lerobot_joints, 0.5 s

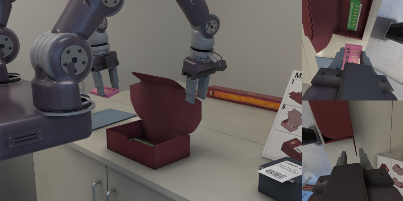R joints 2 36 4 97 19 40 -107, 511 -155 210, 9 21 -97, 100 1 9, 40. L joints -5 10 27 114 12 23 -94, 399 142 201, 12 -9 -99, -99 -3 -12, 51. Torso joints 878. Base. Camera -327 -924 486, 63 73 -25, 76 -65 -1
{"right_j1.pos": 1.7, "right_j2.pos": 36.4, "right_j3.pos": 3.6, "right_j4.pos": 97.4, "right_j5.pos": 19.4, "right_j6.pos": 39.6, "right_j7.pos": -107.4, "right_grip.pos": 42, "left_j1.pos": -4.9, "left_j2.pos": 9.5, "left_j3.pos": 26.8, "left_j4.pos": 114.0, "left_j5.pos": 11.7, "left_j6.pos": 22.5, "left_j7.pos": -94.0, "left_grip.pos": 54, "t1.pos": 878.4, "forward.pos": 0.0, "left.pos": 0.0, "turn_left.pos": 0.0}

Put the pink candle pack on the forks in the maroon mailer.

{"right_j1.pos": 1.7, "right_j2.pos": 36.3, "right_j3.pos": 3.6, "right_j4.pos": 97.6, "right_j5.pos": 19.5, "right_j6.pos": 39.4, "right_j7.pos": -107.5, "right_grip.pos": 42, "left_j1.pos": -25.3, "left_j2.pos": 19.4, "left_j3.pos": 29.8, "left_j4.pos": 108.1, "left_j5.pos": -12.2, "left_j6.pos": 14.5, "left_j7.pos": -51.7, "left_grip.pos": 38, "t1.pos": 878.5, "forward.pos": 0.0, "left.pos": 0.0, "turn_left.pos": 0.0}
